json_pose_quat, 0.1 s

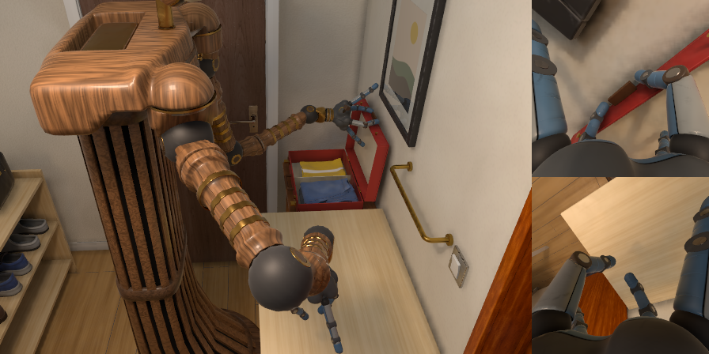R 401 -325 239, 0 0 -100, 94 33 0, 30, tips 0 -25 179, 144 0 159, 0 25 178, -145 0 159. L 783 588 382, 100 0 -7, 0 -100 0, 76, tips 0 48 179, 144 0 160, 0 -48 179, -146 0 157. Base. Camera 223 -1177 1341, 4 81 -58, 100 -6 -1
{"right": {"position": [0.401, -0.325, 0.239], "rotation": [0.002, 0.577, 0.817, 0.001], "gripper": 0.030, "thumb": [0.000, -0.025, 0.179], "index": [0.144, 0.000, 0.159], "middle": [0.000, 0.025, 0.178], "ring": [-0.145, 0.000, 0.159]}, "left": {"position": [0.783, 0.588, 0.382], "rotation": [0.003, -0.731, 0.000, -0.682], "gripper": 0.076, "thumb": [0.000, 0.048, 0.179], "index": [0.144, 0.000, 0.160], "middle": [0.000, -0.048, 0.179], "ring": [-0.146, 0.000, 0.157]}, "base": [0.000, 0.000, 0.000]}

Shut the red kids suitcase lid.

{"right": {"gripper": 0.031, "index": [0.146, 0.000, 0.157], "middle": [0.000, 0.026, 0.179], "ring": [-0.146, 0.000, 0.157]}, "left": {"position": [0.784, 0.589, 0.381], "gripper": 0.066, "thumb": [0.000, 0.041, 0.179], "index": [0.146, 0.000, 0.158], "middle": [0.000, -0.041, 0.179], "ring": [-0.145, 0.000, 0.158]}}
